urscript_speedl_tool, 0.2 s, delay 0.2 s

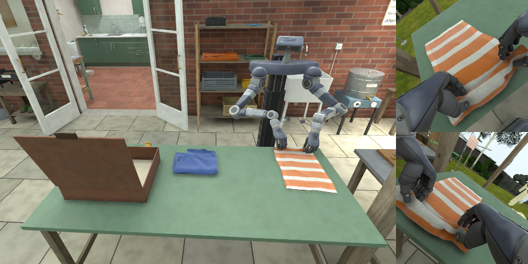R 588 900 1258, 15 97 -18, 10 -19 -98, 17, tips 15 31 124, 21 63 125, 4 63 125, -12 63 122, -28 65 110. L 744 916 1247, -14 95 27, 21 -24 95, 18, tips 15 -30 124, 21 -63 125, 4 -63 125, -13 -63 121, -28 -64 109. Base. Camera 1744, -1 52 85, 100 2 0

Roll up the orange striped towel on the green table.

speedl(in_tool([0.011, -0.066, -0.005, 0.13, 0.03, 0.02]), a=5) # right
rq_move(198) # right
set_thumb([0.000, 0.000, 0.000]) # right
set_index([-0.001, 0.008, -0.002]) # right
set_middle([0.000, 0.006, -0.001]) # right
set_ring([0.000, 0.006, 0.000]) # right
set_little([0.000, 0.005, 0.000]) # right
speedl(in_tool([0.004, 0.001, -0.006, 0.54, -0.08, 0.09]), a=5) # left
rq_move(208) # left
set_thumb([0.000, 0.000, 0.000]) # left
set_index([0.000, 0.000, 0.000]) # left
set_middle([0.000, 0.000, 0.000]) # left
set_ring([0.000, 0.000, 0.000]) # left
set_little([0.000, -0.005, 0.000]) # left
set_base([0.000, 0.000, 0.00])
